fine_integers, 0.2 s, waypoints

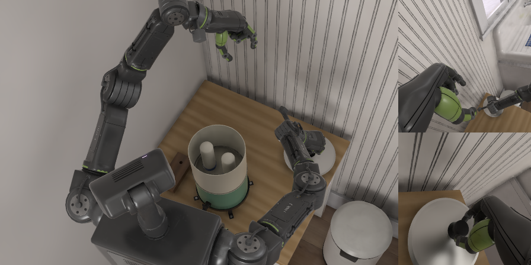R 628 -262 82, 0 0 -100, 56 -83 0, 17, tips 16 24 124, 16 68 125, 6 45 63, -10 43 56, -22 42 51. L 481 -66 748, -5 -27 -96, -68 71 -17, 33, tips 15 -14 124, 15 -80 126, 6 -43 74, -10 -40 66, -21 -39 60. Base. Camera -293 -366 1771, 44 26 -86, 36 -93 -10
62774,-26160,8171,-30030,-9131,-35,1681,1602,2428,12413,1575,6751,12510,623,4467,6312,-1009,4277,5605,-2189,4174,5106,48130,-6585,74803,10870,-27720,3554,3275,1530,-1389,12425,1480,-8004,12569,597,-4322,7445,-993,-4013,6644,-2106,-3892,5967,0,0,0

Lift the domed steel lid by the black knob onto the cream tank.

62169,-25514,13306,-29768,-9910,-22,179,1803,4690,11808,1862,4648,11805,624,4469,6302,-1015,4336,5578,-2155,4188,5078,48077,-6626,74819,10873,-27725,3549,3253,1528,-1362,12425,1486,-8031,12569,600,-4328,7379,-1003,-4037,6586,-2079,-3882,5972,8,3,4
